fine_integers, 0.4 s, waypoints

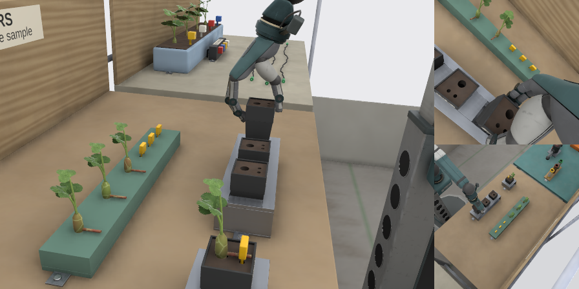R 40 -484 949, 2 36 -93, -6 -93 -36, 53, tips 15 13 124, 22 81 125, 4 82 125. Base. Camera 771 -493 1199, -91 -9 -41, -12 99 5
4034,-48374,94874,-27701,955,-167,5344,1549,1319,12420,2158,8133,12525,447,8192,12517,0,0,0

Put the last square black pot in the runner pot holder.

4002,-48346,90446,-27686,833,-145,3845,1570,2794,12201,2115,7103,12418,387,7556,12394,1,0,0
